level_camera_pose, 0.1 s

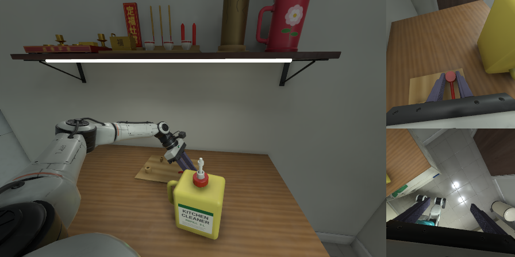R 415 177 -72, 0 100 0, 68 0 -73, 128. L -1 483 541, 55 82 -14, -25 0 -97, 33. Base. Head 47 25. Camera 1329, 0 42 91, 100 0 0
R604544232500600500568500427128 L500621385555582486475500403033 B500500500 E500500

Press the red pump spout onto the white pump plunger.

L500613388556582490483500401000
